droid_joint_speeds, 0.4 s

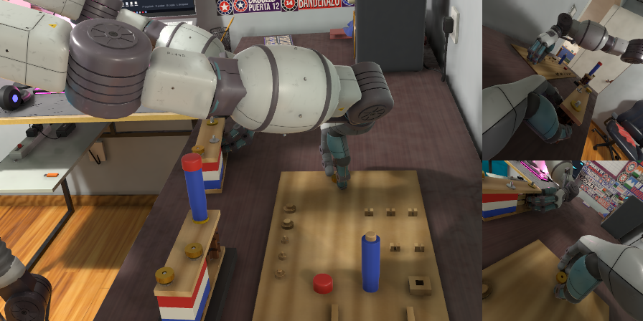R joints 79 8 -79 31 110 -67 -86, 836 -4 29, 0 0 -100, -8 100 0, 36, tips 22 30 153, 34 86 155, 9 87 154. L joints 54 45 -67 65 142 -74 -34, 581 199 44, -69 -61 -38, -67 74 1, 38, tips 21 -28 153, 29 -85 154, 5 -88 154. Torso joints 549. Base. Camera 666 -1069 634, -2 89 -46, 100 -2 -10

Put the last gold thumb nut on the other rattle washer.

[0.00, -0.01, 0.00, -0.01, 0.00, 0.00, -0.01, 0.76, 0.000, 0.010, 0.000, 0.000, -0.015, 0.000, 0.000, -0.014, 0.000, 0.00, 0.00, 0.00, 0.00, 0.00, 0.00, 0.00, 0.80, 0.000, 0.000, 0.000, 0.000, 0.000, 0.000, 0.000, 0.000, 0.000, 0.000, 0.000, 0.000, 0.000]
